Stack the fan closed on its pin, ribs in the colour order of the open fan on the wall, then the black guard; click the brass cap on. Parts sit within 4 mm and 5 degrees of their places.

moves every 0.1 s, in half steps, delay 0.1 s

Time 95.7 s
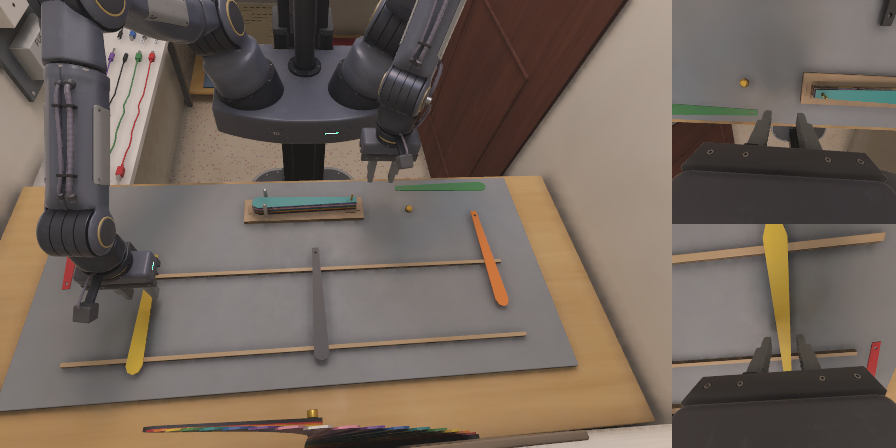C558 R424673315500600500400500491035e422571380 L541661381500600500401500483035e561541427

L559500519500428500500
L557500518500430500500
L556498517500430500500
L557498518500428500500
L556500520500430500500
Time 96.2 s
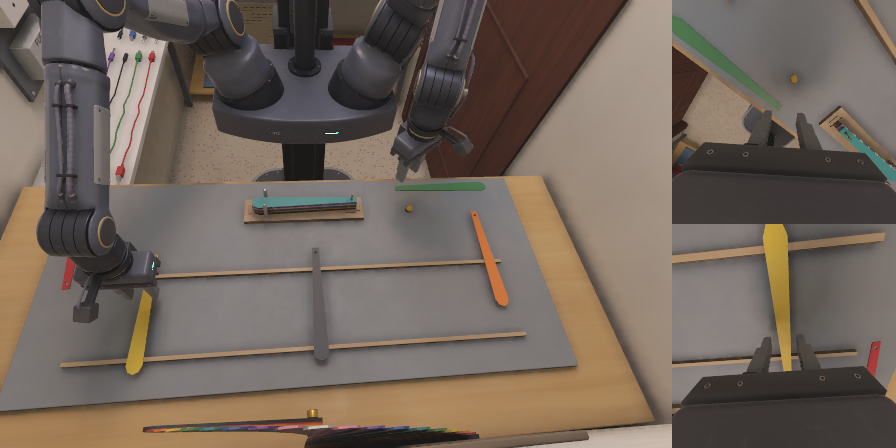C558 R424673315500600500400500491035e422571380 L556661386500600500434499425035e565539433

L556502520500430500500
L553510517501432498500
L550522515501438498500
L541534513500450500500
L531544512500462500500
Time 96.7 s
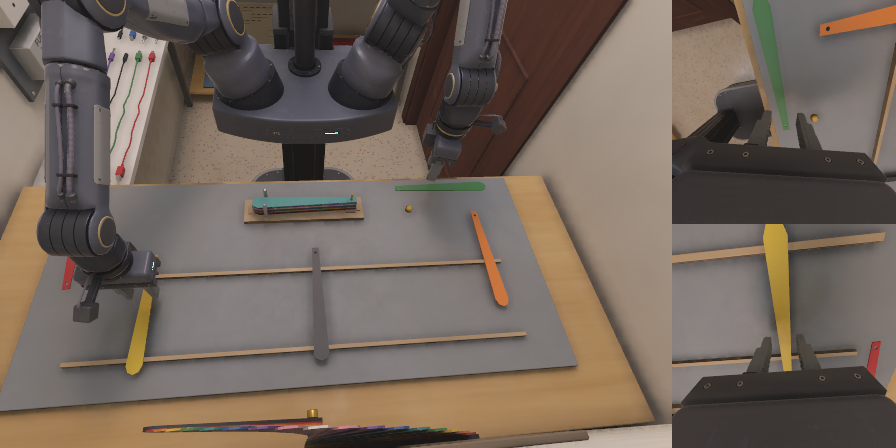C558 R424673315500600500400500491035e422571380 L571665390500600500492500400035e566541431

L519542508498476499500
L509530505498488499500
L502516504
L499506502500500500500
hold
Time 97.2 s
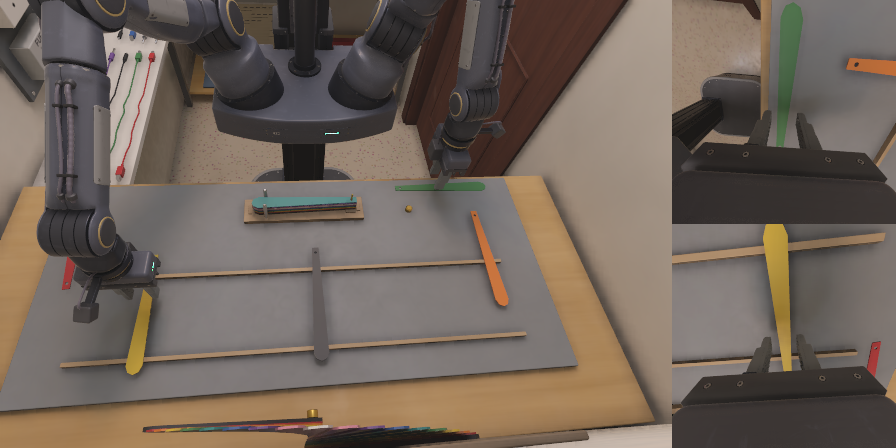C558 R424673315500600500400500491035e422571381 L575673391500600500508500400035e566543423

hold
hold
L500506503
L500514503
L500520503
L500524503
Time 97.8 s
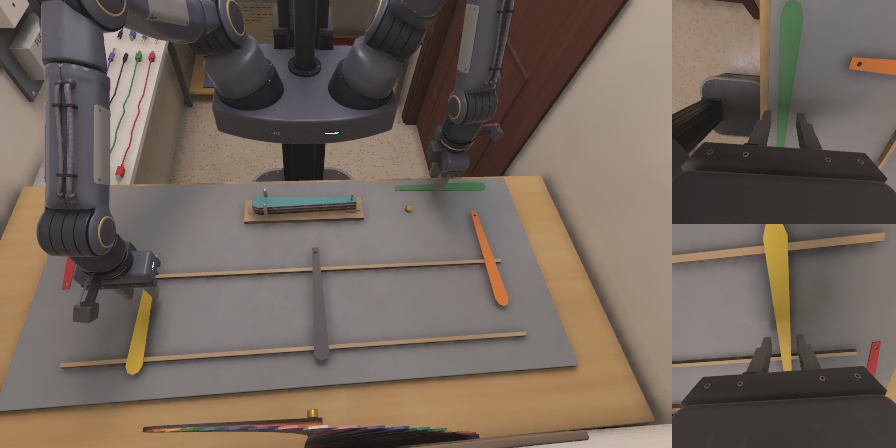C558 R424673315500600500400500491035e422571380 L575676391500600500508500400035e566545420

L499522502
L499516502
L500510503
L502506501
hold
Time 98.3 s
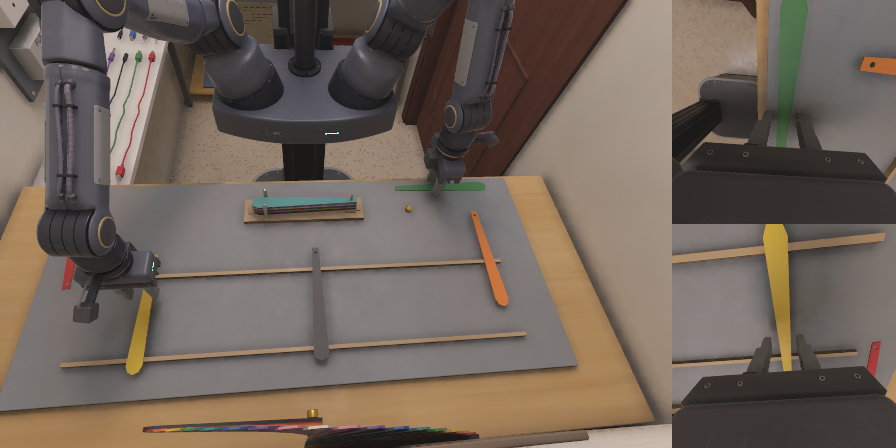C558 R424673315500600500400500491035e422571381 L575681391500600500508500400035e567548415

hold
L499500502500500500479
hold
hold
hold
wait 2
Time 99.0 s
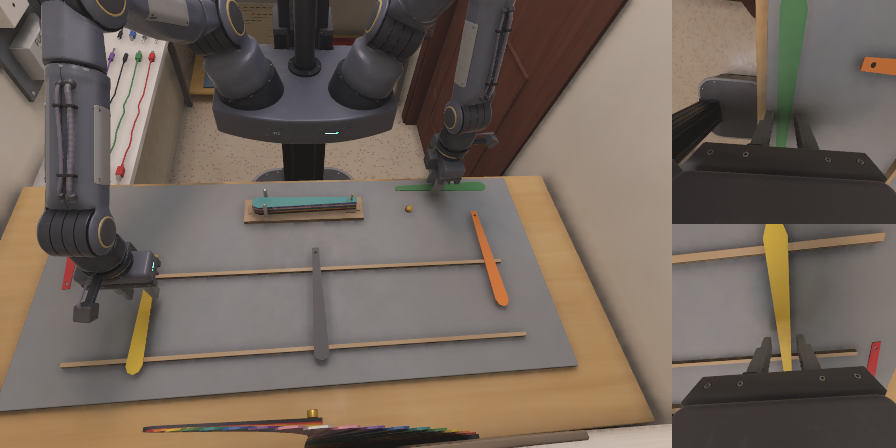C558 R424673315500600500400500491035e422571380 L574681391500600500508500400020e567548415

L500498503
L500492503
L499482502500500500493
L497464500500504500504
L494448501500508500500
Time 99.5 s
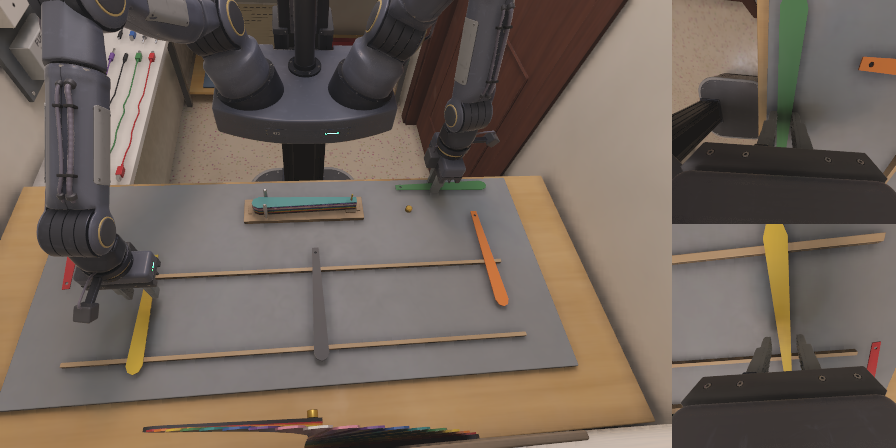C558 R424673315500600500400500491035e422571381 L574677391500600500507500400019e566545419

L487438497500518500500
L477436494500530500500
L463448491500546500500
L455462489500558500500
L449480487500564500500
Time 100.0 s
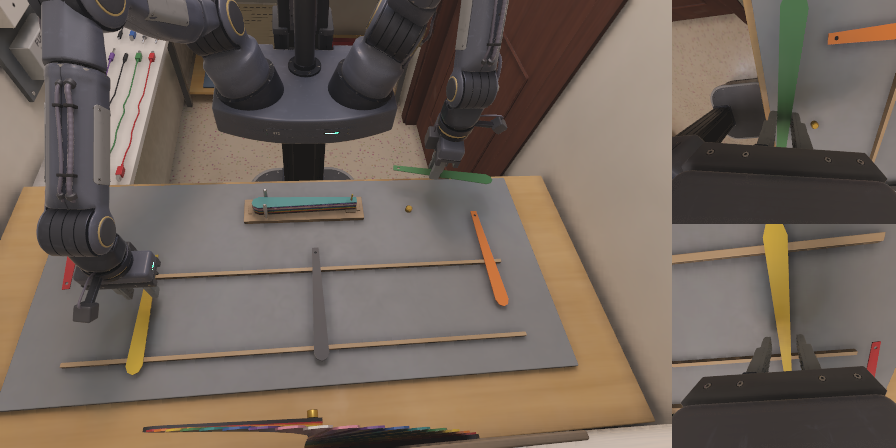C558 R424673315500600500400500491035e422571380 L566662389500600500472500404019e565539434

L444492486500568500500
L443498485500570500500
L444498486500570500500
L446500487499568502500
L444500486499568502500
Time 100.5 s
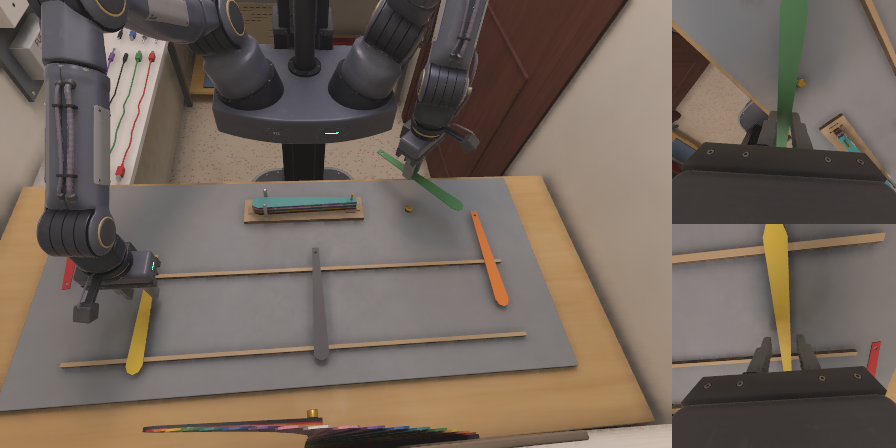C558 R424673315500600500400500491035e422571380 L553661385501600500423500436019e563540431

L446498484500568500500
L446498484500570500500
L444500486500570500500
L444500486500570500500
L444498486500570500500
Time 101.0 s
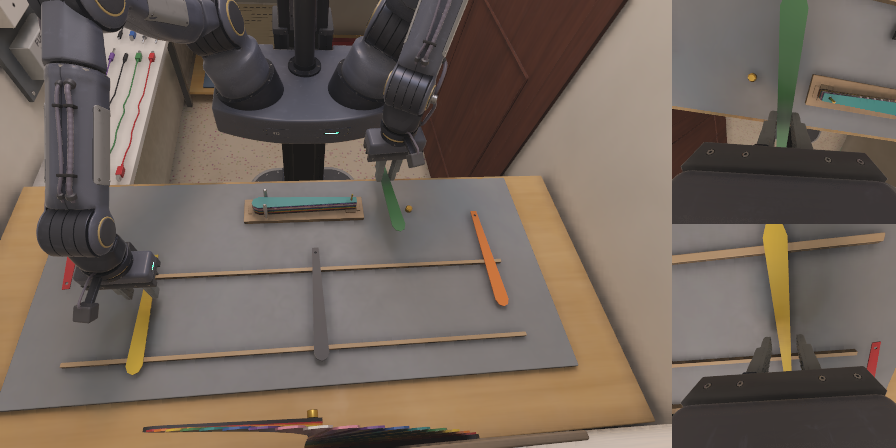C558 R424673315500600500400500491035e422571381 L537661381500600500400500497019e559541424

L444498486500570500500
L446500487502570501500
L447500486499568502500
L447498486499568502500
L446498484500570500500
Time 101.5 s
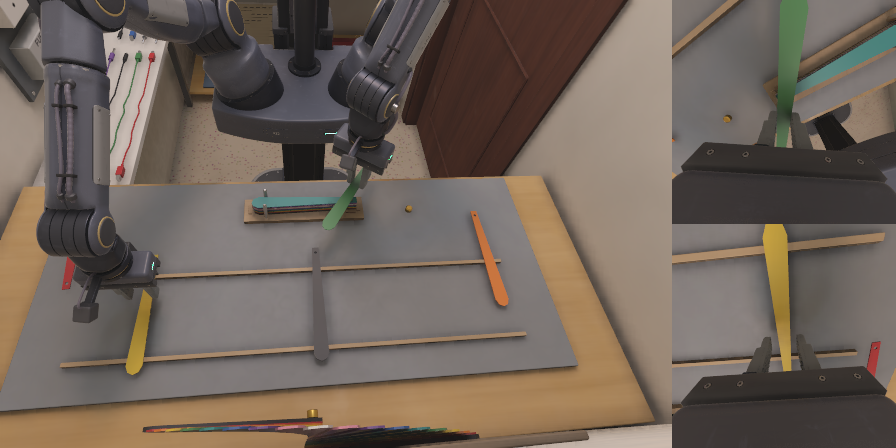C558 R423673315500600500400500491035e422571381 L522661376500600500420500560019e556545416

L446500484500568500500
L444500486500570500500
L450498488499562502500
L456500490499556502500
L468502492500544500500
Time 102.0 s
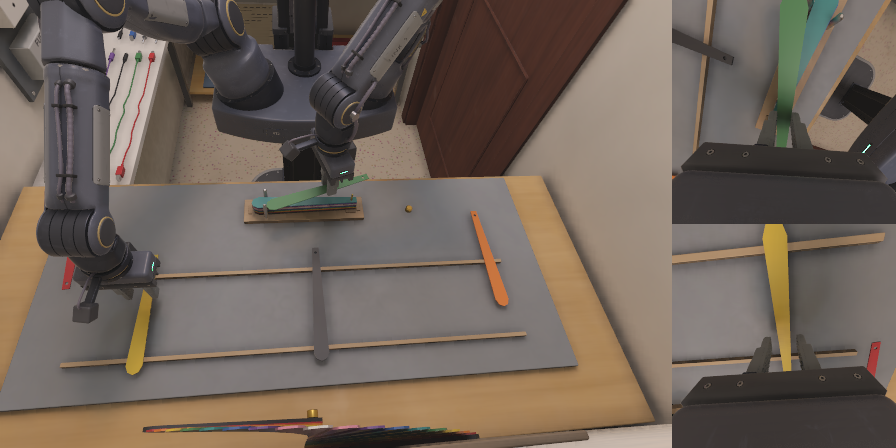C558 R423673315500600500400500491035e422571381 L506661372500600500476500597019e552549407

L477506494500532500500
L488508498499516502500
L494506501499506502500
L500504503500502500500
hold
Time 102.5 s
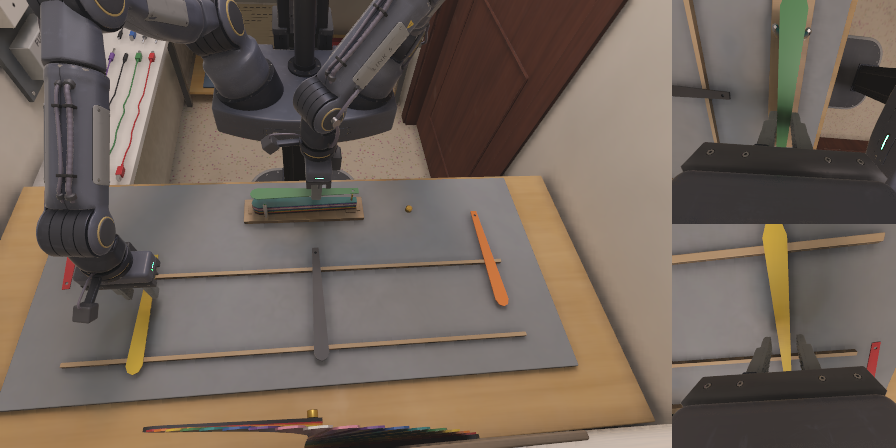C558 R423673315500600500400500491035e422571381 L502663371500600500492500600019e550551404

hold
hold
R502502501 L502502501
R502508501 L502504501
R502516501 L502506501
R502518501 L502506501
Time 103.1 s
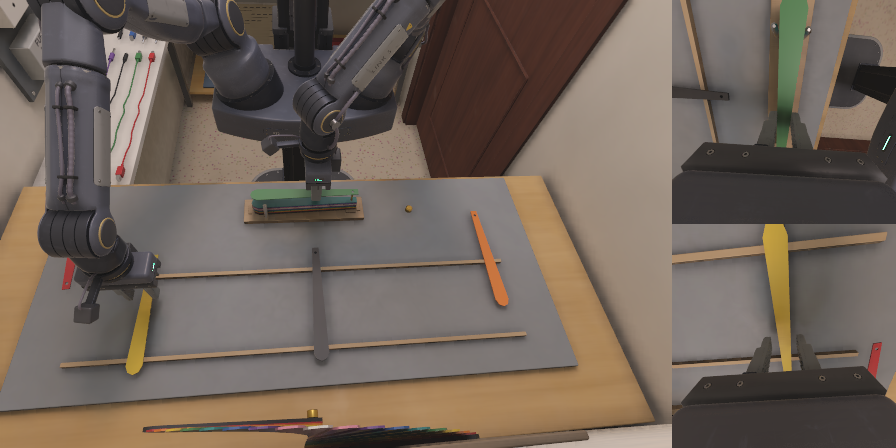C558 R424675315500600500400500491035e422572380 L503664371500600500492500600019e550552404

R500516503 L502506501
R500512503 L500510503
R500506503 L500516503
R502502501 L500522503
L502518501
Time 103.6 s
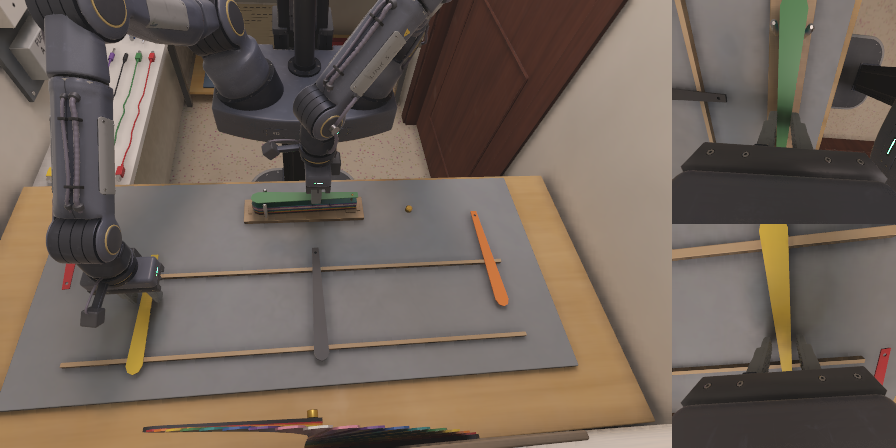C558 R423678315500600500400500492035e422573379 L503667371500600500492500600019e549553401

L502512501
hold
hold
hold
R500498503500500500479 L502500501500502500516
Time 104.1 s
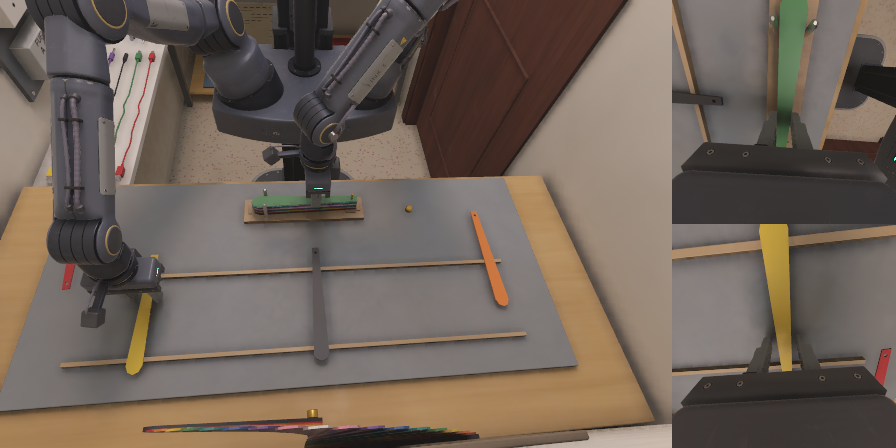C558 R424679315500600500400500491035e422574379 L503670371500600500492500600019e548554401

hold
L500498503500500500500
L500498503
hold
hold
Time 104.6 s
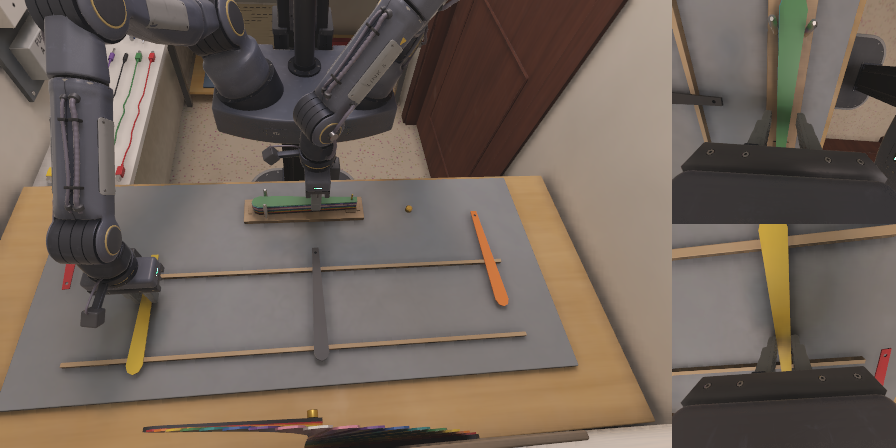C558 R423679315500600500400500491019e422574379 L503670371500600500492500600035e548554400

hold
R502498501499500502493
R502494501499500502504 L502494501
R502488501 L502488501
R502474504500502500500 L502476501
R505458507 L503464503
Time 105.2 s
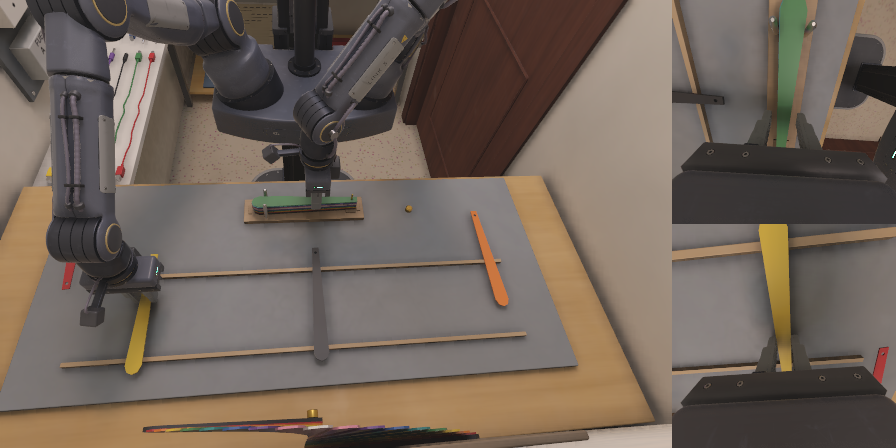C558 R424675315500600500400500492019e423572380 L503666371500600500492500600035e549553402

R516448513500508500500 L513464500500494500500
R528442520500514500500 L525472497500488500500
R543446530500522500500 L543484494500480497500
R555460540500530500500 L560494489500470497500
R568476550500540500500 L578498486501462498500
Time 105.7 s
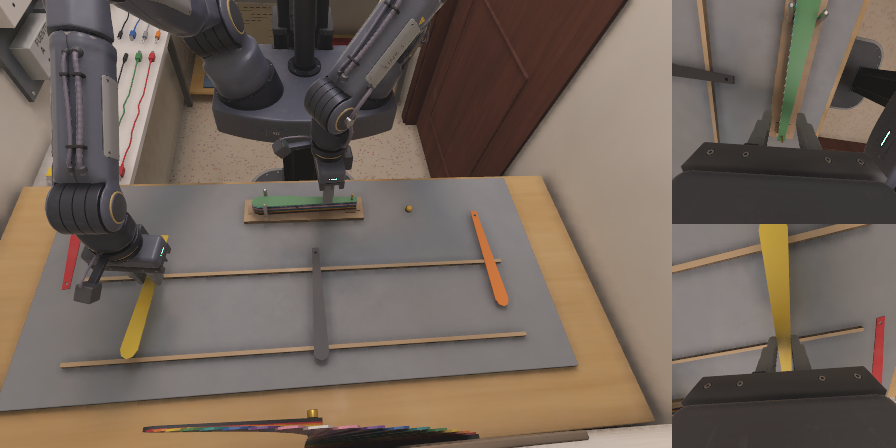C558 R434662323500600500401500513016e427561387 L514661368501600500473500596035e554550407

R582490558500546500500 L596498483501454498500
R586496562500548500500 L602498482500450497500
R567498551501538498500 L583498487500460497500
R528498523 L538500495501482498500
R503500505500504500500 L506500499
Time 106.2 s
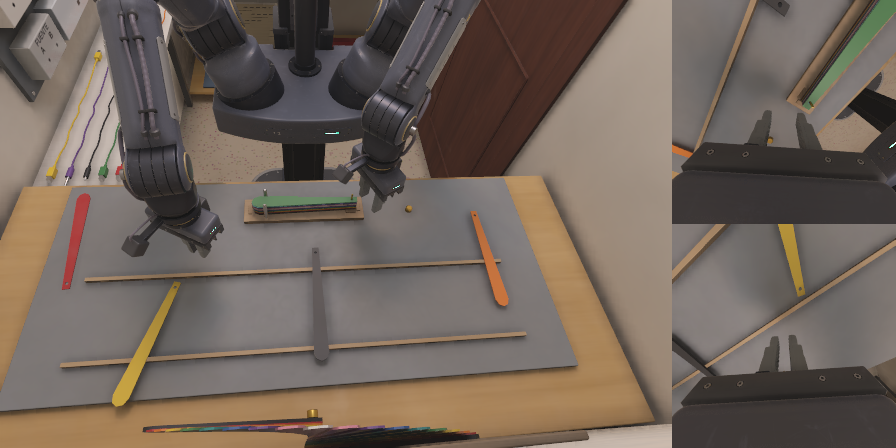C558 R450662334500600500409500542013e437553393 L533661365502600502445500584035e563549411

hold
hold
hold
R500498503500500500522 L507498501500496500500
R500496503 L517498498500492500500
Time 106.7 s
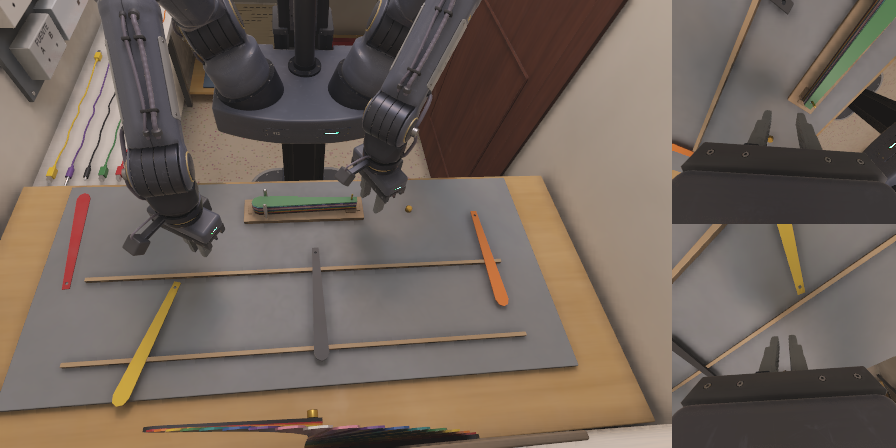C558 R450662334500600500409500542013e437553393 L533661364503600502443500582035e562549411

R500496500 L532500495500486500500
R498496499 L548500492499478502500
R495496493500498500500 L561498488499470502500
R491498485499496502500 L575498486499466502500
R485500477497494500500 L582498484500462500500
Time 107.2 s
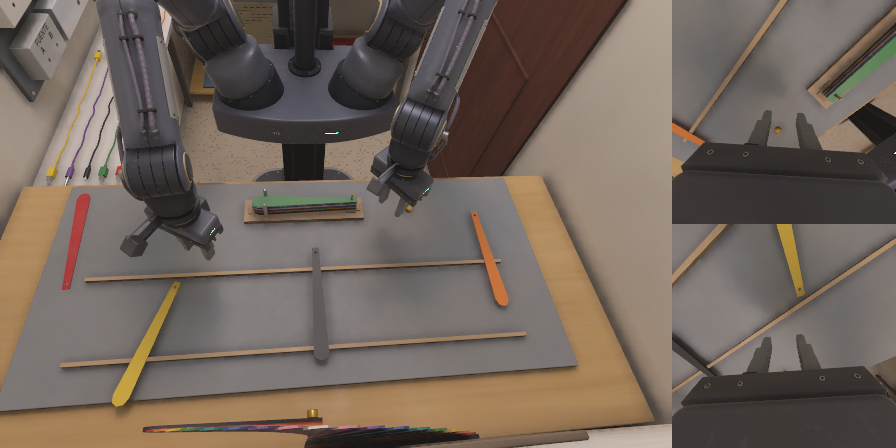C558 R448661331499600499408500540035e437554393 L549661361501600502424499565035e568549413

R480500468497492500500 L586498482498460499500
R474498459497492500500 L585498484498458499500
R469498452497490500500 L585498484497460500500
R464498443496486502500 L588500484497460500500
R462500439496486502500 L585500484500460500500
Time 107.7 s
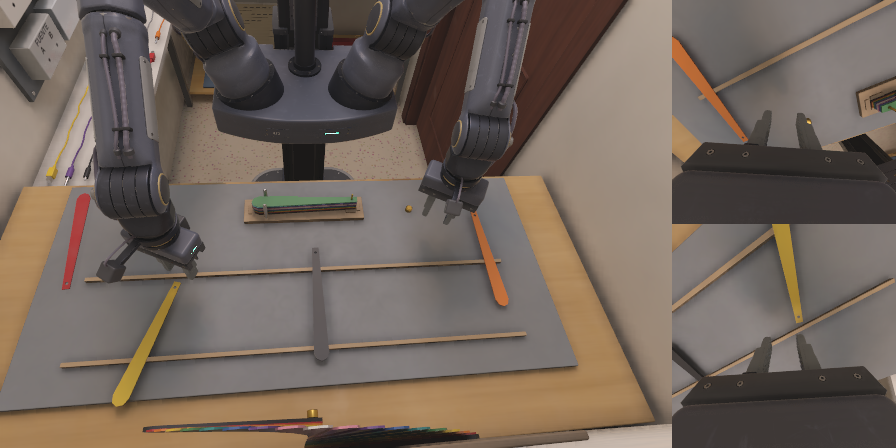C558 R441661319499600497405500532035e434560387 L570661356500600501407500536035e574551415

R462502439496488502500 L585500484500460500500
R466504447497488500500 L582504484498462499500
R470516455497490500500 L578516486498464499500
R478530464497492500500 L567528487497468500500
R486540473497494500500 L552540490498476499500
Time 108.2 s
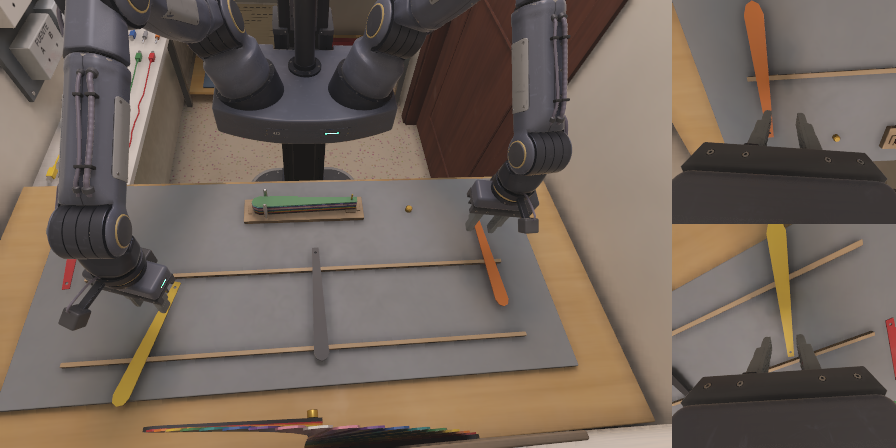C558 R432666304499600494402500521035e431571378 L594666351500600500400500498035e580556410

R488542483497496500500 L535544495498484499500
R492534491 L520534498500490500500
R497522497 L507520501
L502508501498498499500
R499502502
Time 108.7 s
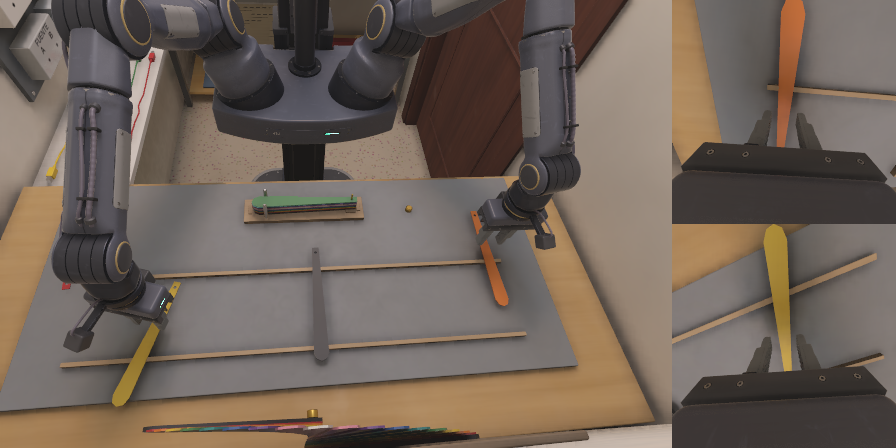C558 R431673302499600494402500520035e430577375 L598673350500600500400500491035e582561406

L499498502
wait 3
R497498503
L497498500
hold
hold
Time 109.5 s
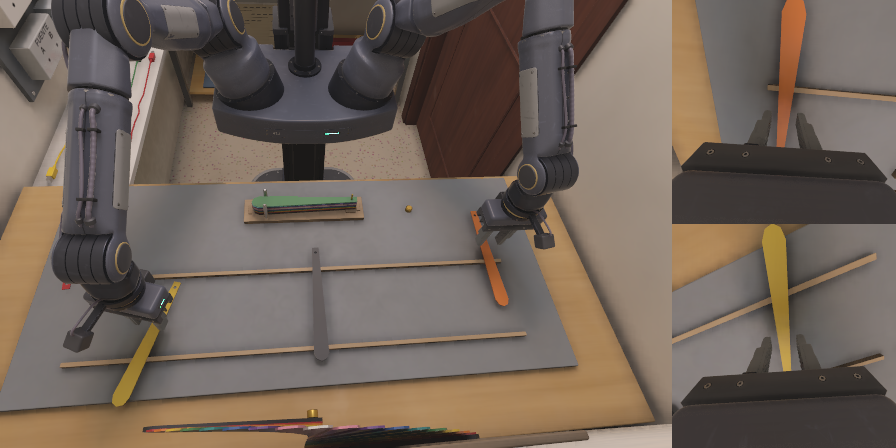C558 R430673302499600494402500520035e430577375 L598673350500600500400500491035e582561406

hold
R500506503
R500512503
R500518503500498500500
R500520500
R500518500
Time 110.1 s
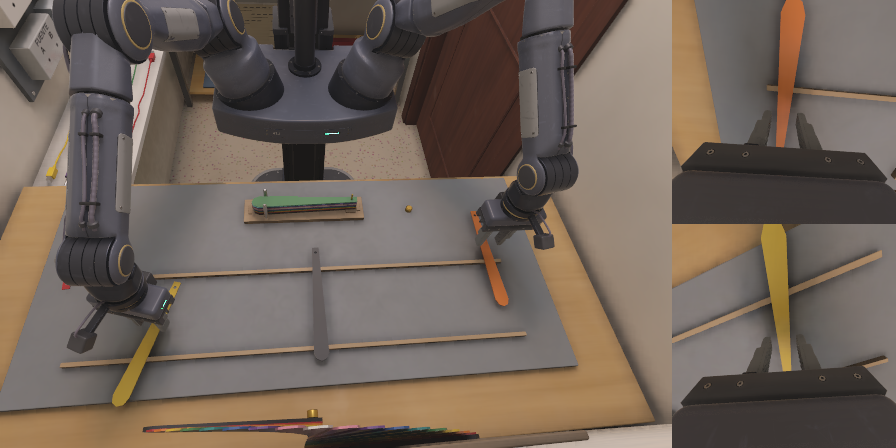C558 R431677302499600494402500519035e430579374 L598673350500600500400500491035e582561406

R499514502
R500508503
R500504503
R499500502
hold
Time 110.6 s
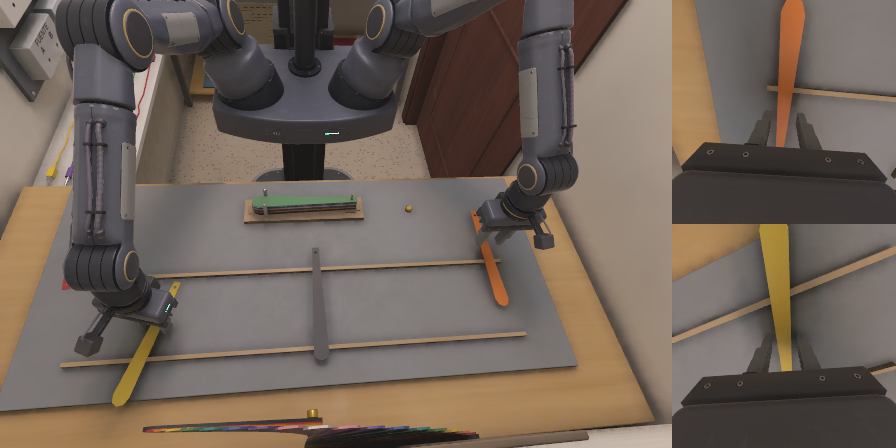C558 R431680302499600494402500519035e430580373 L598673350500600500400500491035e582561406

hold
hold
R500498503500500500479
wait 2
R499498502
hold
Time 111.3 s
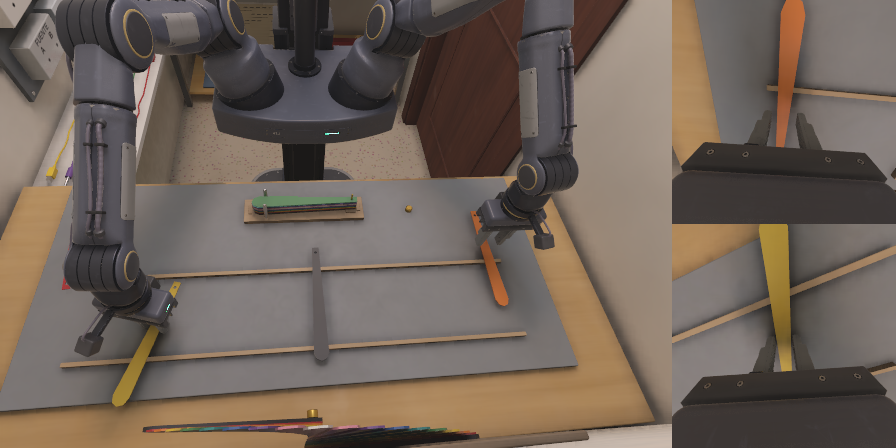C558 R431680302499600494402500519020e430580373 L598673350500600500400500491035e582561406

hold
R499494502
R499488502500500500493
R502474504500502500504
R507460508503504500500
R516446518506508499500
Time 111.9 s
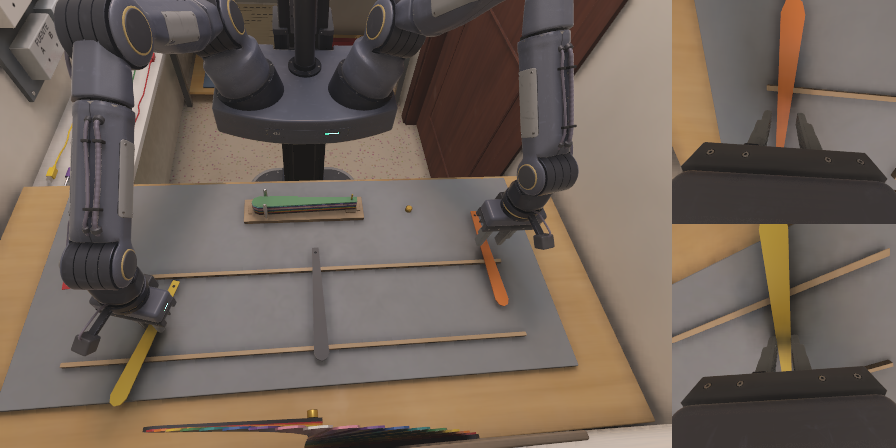C558 R431676302499600494402500520019e430577374 L598673350500600500400500491035e582561406

R529438531507514498500
R544446548507522498500
R559460561504530498500
R572474573504538498500
R580488580503542500500
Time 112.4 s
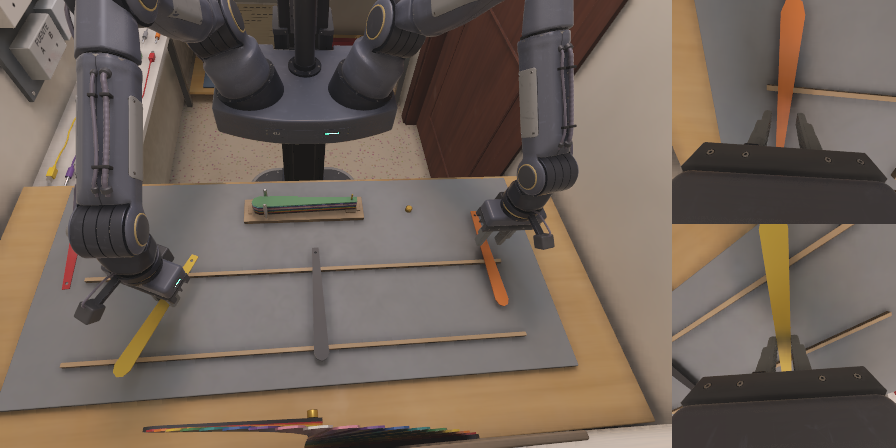C558 R443663314500600499408500540019e437563384 L598673350500600500400500491035e582561406

R583496582501542498500
R587498586500544500500
R584498583500544500500
R587500586501546498500
R585500586501546498500
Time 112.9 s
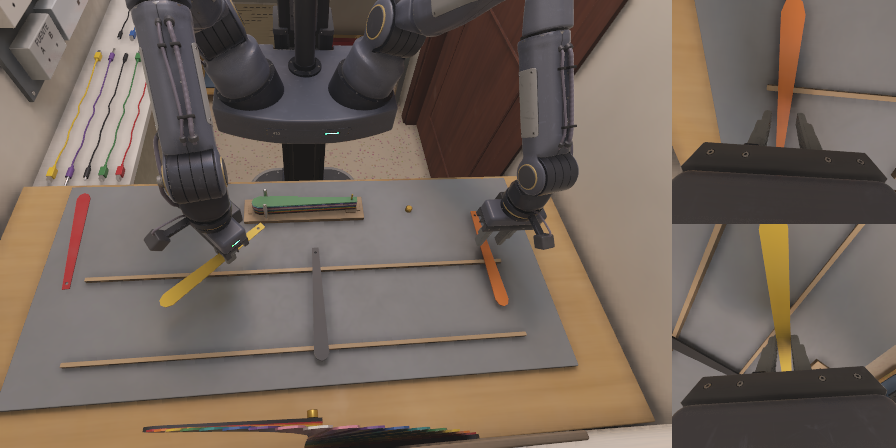C558 R466662336500600499432500574019e450552395 L598673350500600500400500491035e582561406

R583498582500546500500
R584498583500544500500
R584500583500544500500
R580500580500542500500
R569498571501538498500
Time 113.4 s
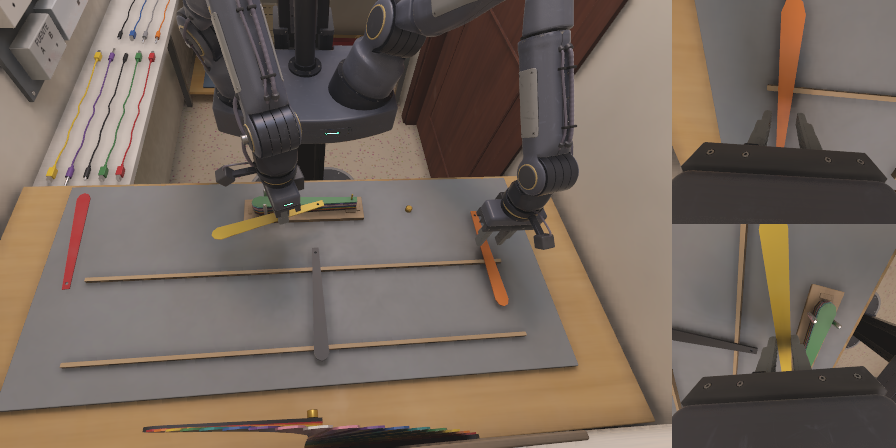C558 R490662359499600499469500595019e466546408 L598673350500600500400500491035e582561406

R558500559501532498500
R542506544500524500500
R526508529500514500500
R513508516501508498500
R503506505
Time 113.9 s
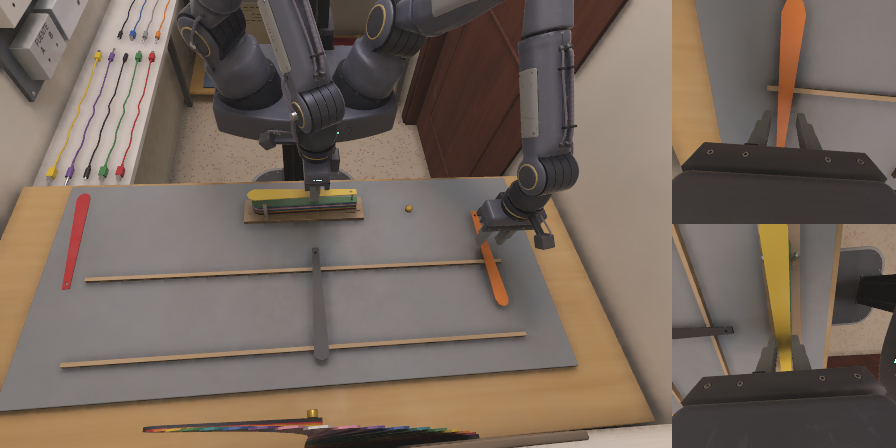C558 R503664371500600500491500600019e474546415 L598673350500600500400500491035e582561406

hold
hold
hold
R499500502 L499502502
R499504502498498499500 L499508502
R499506502 L499516502
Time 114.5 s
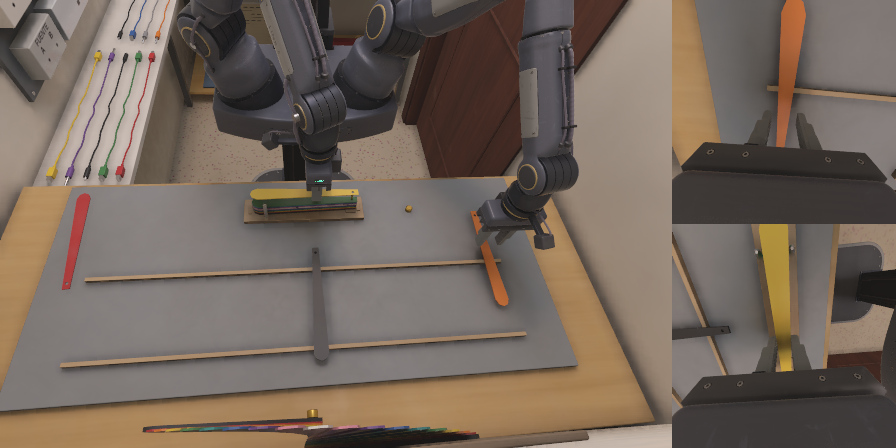C558 R503664371500600500492500600019e474547414 L598674350500600500400500491035e582562405

R497506500 L499518502
R497508500 L499516502
R499510502 L499512502
R497512503
R497514503 L496502502
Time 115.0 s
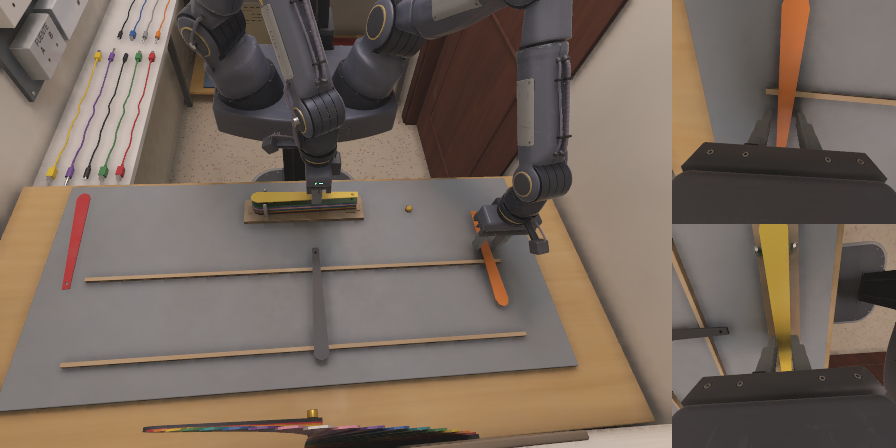C558 R503667371500600500491500600019e476548413 L598678350500600500400500491035e583564403

R499512502
R499508502
R497504500
hold
hold
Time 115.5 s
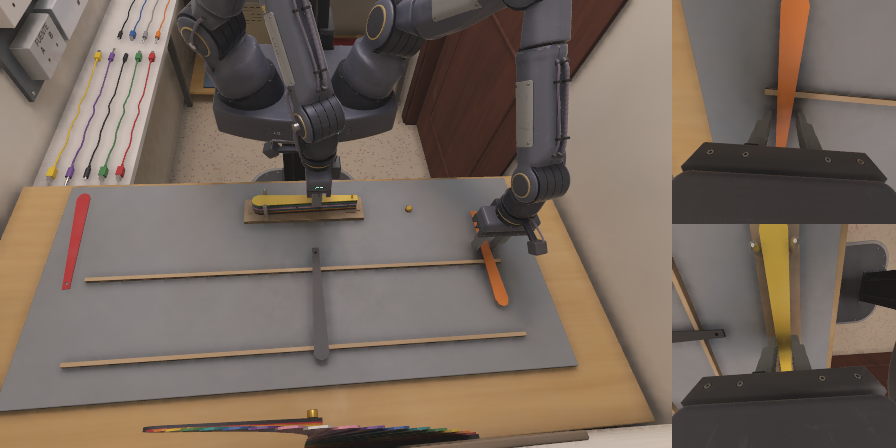C558 R503670371500600500491500600019e477549412 L598679350500600500400500491035e583564403

hold
R497498503500500500516 L499498502500502500479
hold
L499498502500500500500
hold
hold
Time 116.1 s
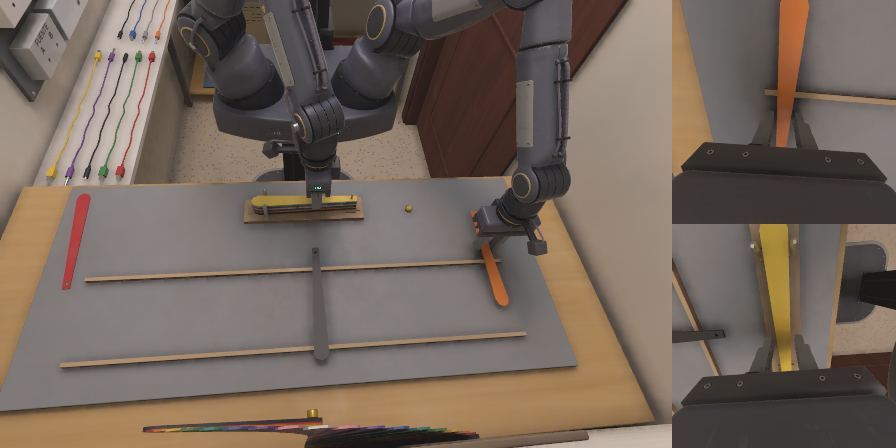C558 R503669371500600500491500600035e477549412 L598679350500600500400500492020e583564403

hold
R499494502 L499494502
R499488502 L499486502500500500493
R497476500 L496470502500500500504
R494464501 L490452502500502500500
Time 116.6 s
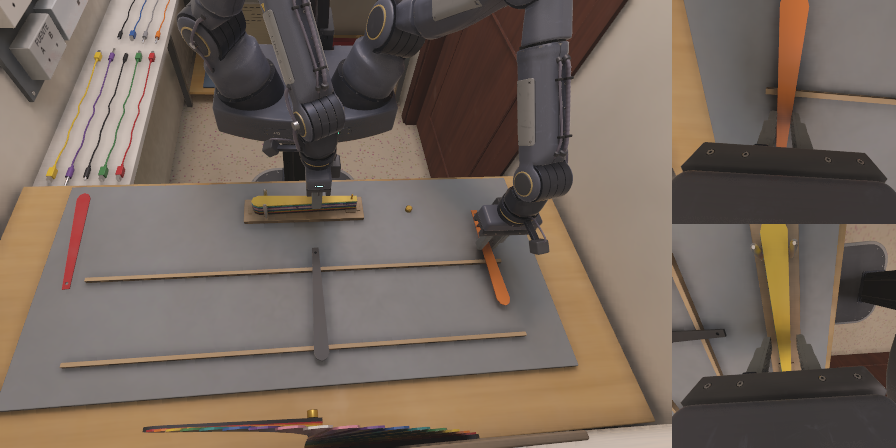C558 R503667371500600500491500600035e475548413 L598676350500600500400500492019e582562405

R483464499500506500500 L479442506500508500500
R468474495500512500500 L466438511500516500500
R445486489500518500500 L449450513500524500500
R423494484500526500500 L432468514500532500500
R402498478500532500500 L415482519500540500500
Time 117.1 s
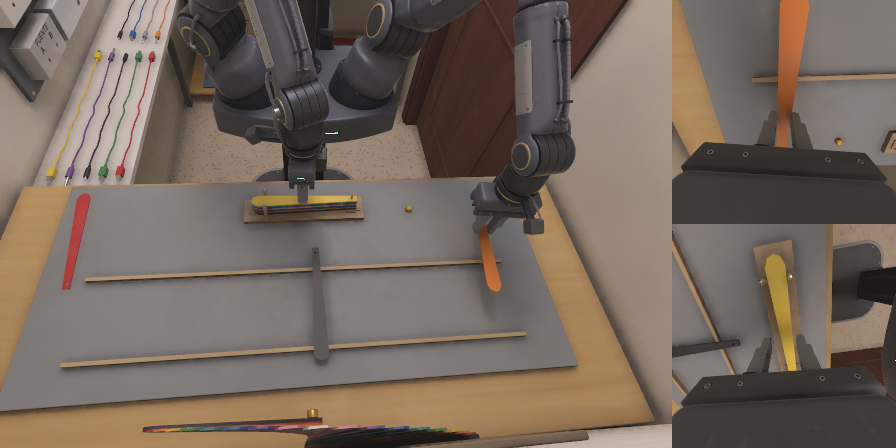C558 R491661368500600500505500600035e468544415 L587663352500600500400500510019e578554412

R388500474500538500500 L403492522500546500500
R380500473500540500500 L396496524500548500500
R378498473499542502500 L393498524500548500500
R379498474499542502500 L394498523500548500500
R380500473500540500500e451504478 L396498524500550500500
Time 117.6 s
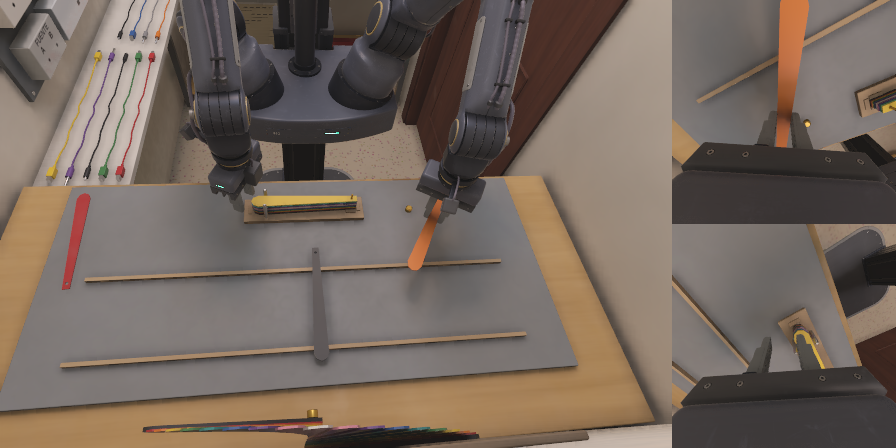C558 R460661361500600500542500591035e455542412 L559662358500600500415500552019e571549415

R379500472500540500500e450506475 L396500524502550501500
R380498473499540502500 L397500522502548501500
R382498474499540502500 L397498522500548500500
R380498473502542501500 L395498525500550500500
R382498471500542500500 L397498525500548500500
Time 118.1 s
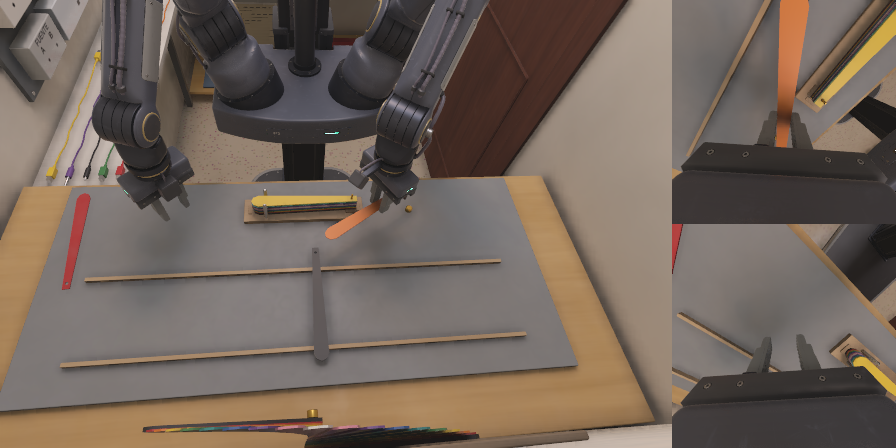C558 R426661353500600500573500568035e443545404 L530662365501600500449500586019e562548411

R382500474499540502500 L400500522499546502500
R379500474499540502500 L406500521499544502500
R383500473500540500500 L420498520502538501500
R389510475500538500500 L436500515502532501500
R402524478499534502500 L456504510500522500500
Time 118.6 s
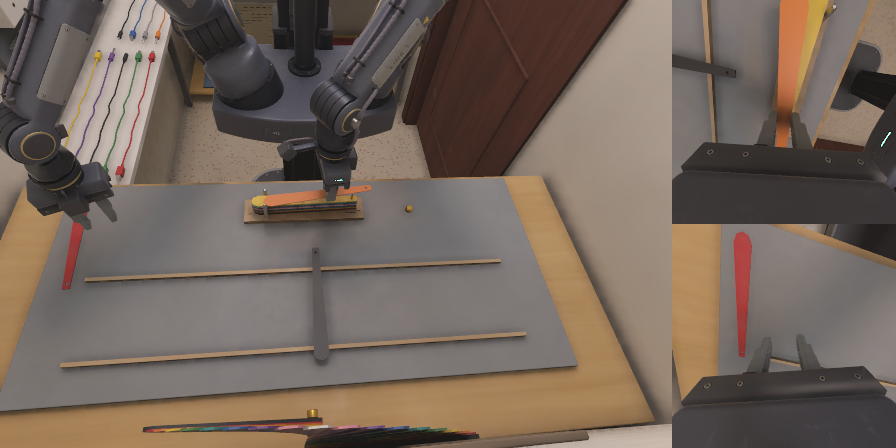C558 R391663345500600500594500533035e432554393 L506662370500600500487500599019e552550406

R417534482499530502500 L471508507499514502500
R439544487499522502500 L486508504
R461540491499514502500 L496506505500502500500
R483528496
R494514501
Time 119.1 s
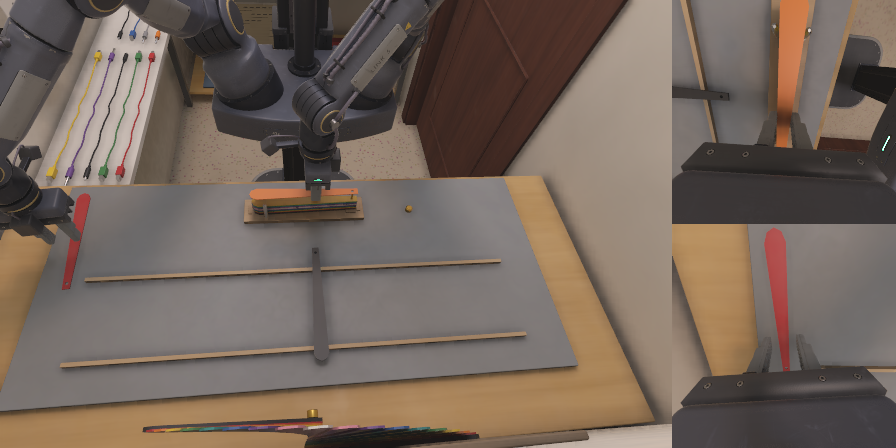C558 R379673342500600500598500518035e424565384 L502664371500600500492500600019e549551404

hold
R502498501500502500500
hold
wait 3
R503496503 L503500503
hold
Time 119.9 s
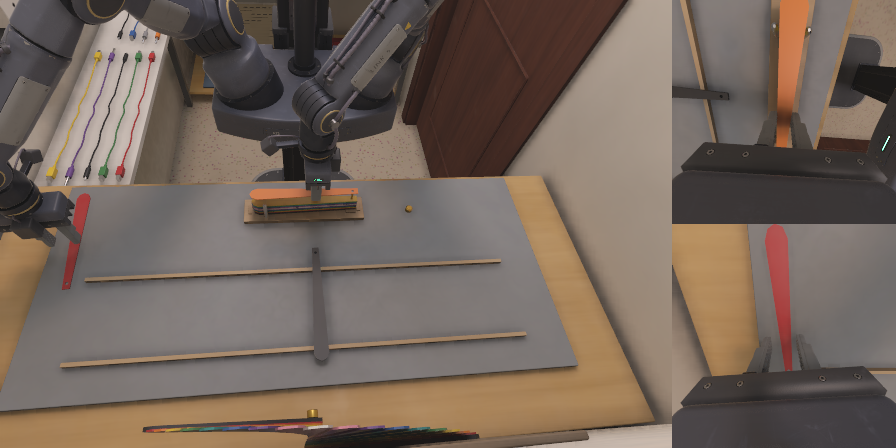C558 R378673342500600500598500518035e424566384 L503664371500600500492500600019e550551404

hold
L503498503
hold
R503500503
R503506503 L502502501500502500500
R503512503 L500504500
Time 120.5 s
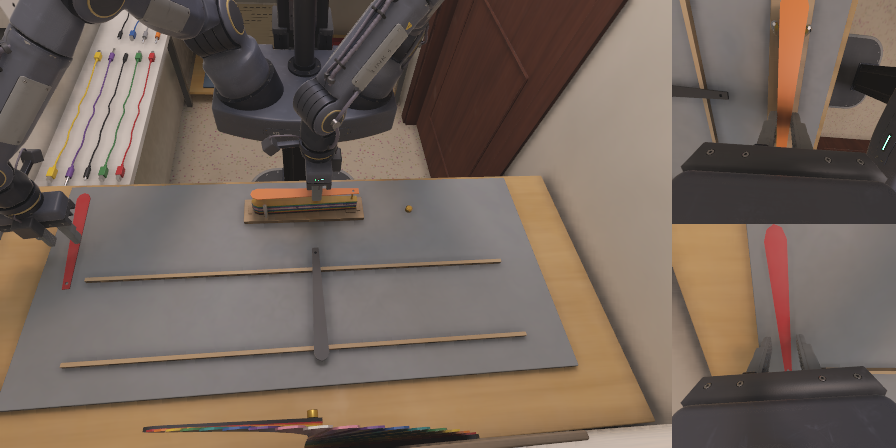C558 R379674342500600500598500518035e424566384 L503664371500600500492500600019e550551404

R502520501 L500506500
R502524501 L502506501
R502522501 L503508503
R503516503 L502510504
R502510501 L500512503
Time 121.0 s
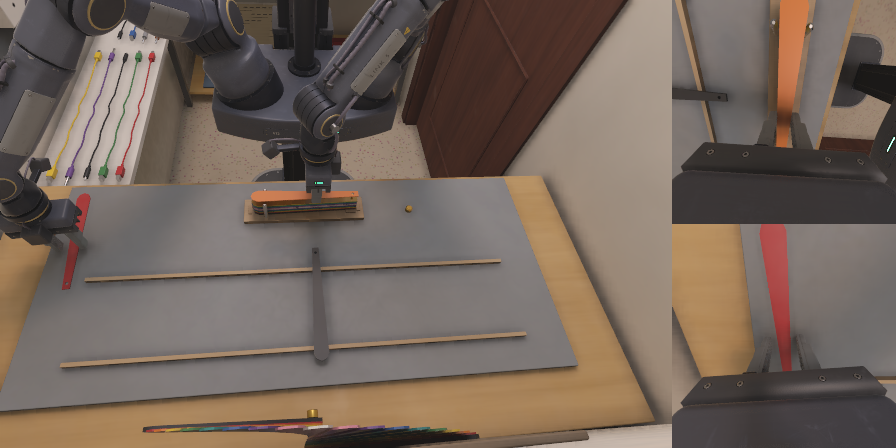C558 R379680342500600500598500518035e423569381 L503666371500600500492500600019e549552403

R502504501 L502512501
R502500501 L502510501
L502508501
hold
hold
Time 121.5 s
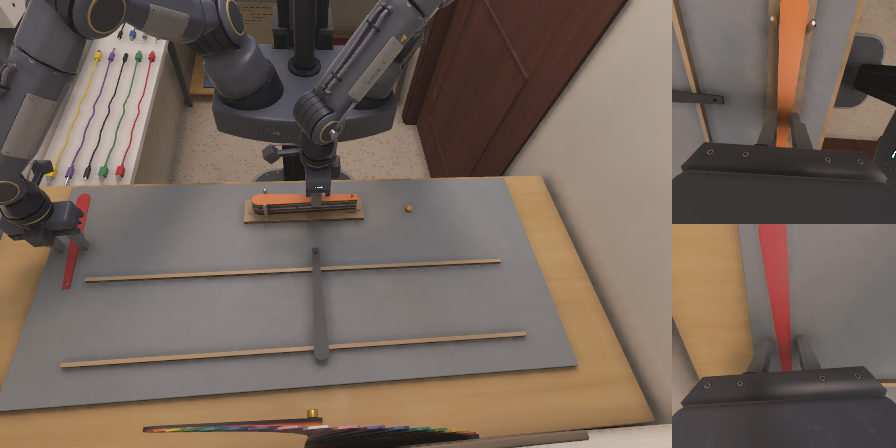C558 R379681342500600500598500517035e423570381 L503669371500600500492500600019e548554401

hold
R502498501500498500479 L500498503499500502511
hold
L503500503
hold
hold
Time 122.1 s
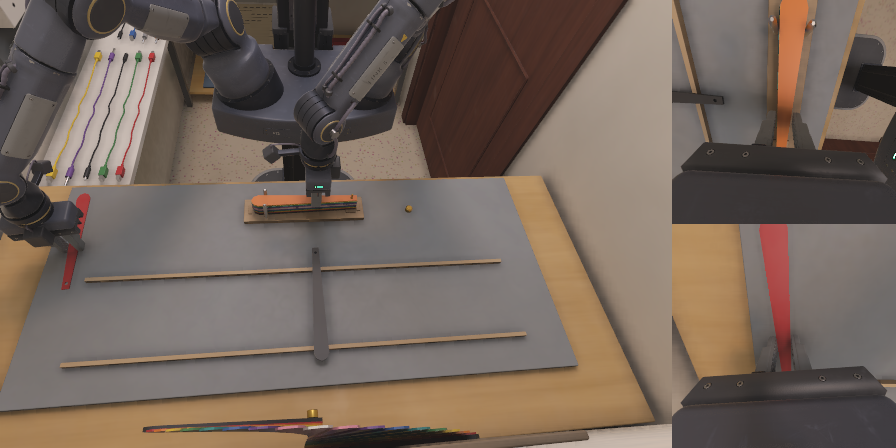C558 R379681342500600500598500518019e423570381 L503669371500600500492500600030e548553401

hold
R502494504500500500493 L500494503
R502488504500500500504 L500486503
R503474503 L502474501
R507458503499498502500 L504464501
R522444508499494502500 L512468502
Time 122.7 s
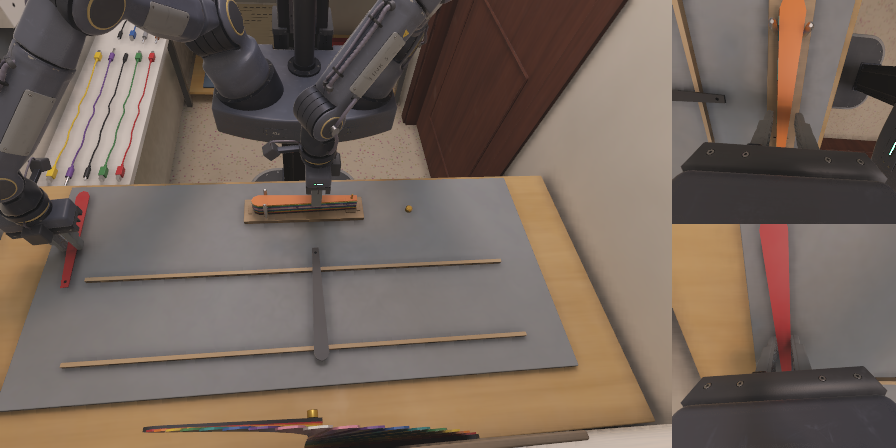C558 R380676342500600500598500519019e424566383 L503664371500600500492500600030e550551404

R542434511500486500500 L520478504
R564438516501478498500 L532490505
R583452521500472500500 L545496505500502500500
R601468528500466500500 L559498507
R613484529500462500500 L570498505500502500500
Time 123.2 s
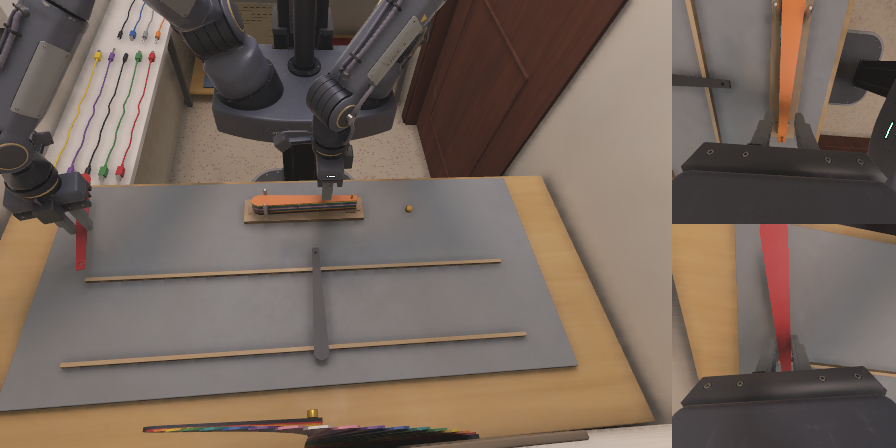C558 R395663346500600499593501537019e434552395 L511661371500600500493500600030e557549409

R618494529500460500500 L580500506
R615498529500462500500 L586500508500502500500
R617498530501462498500 L589500508
R619498531501460498500 L592500507
R615498529500460500500 L587500506501502498500
